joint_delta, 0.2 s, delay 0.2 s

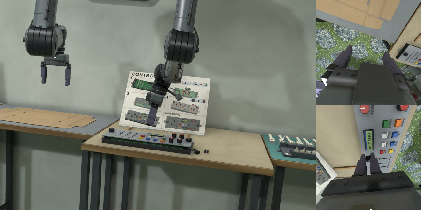R joints -36 -2 -5 112 -25 -74 -63, 202 -132 93, 0 19 -98, -100 1 0, 15. L joints -30 -5 10 130 5 -100 -16, 253 300 216, 0 0 -100, 0 -100 0, 94. Torso joints 656. Base. Camera -1247 -235 401, 99 5 -16, 7 -99 8

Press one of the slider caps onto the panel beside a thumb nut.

R456446509442368660611485 L500500500499500501499500 B500500500
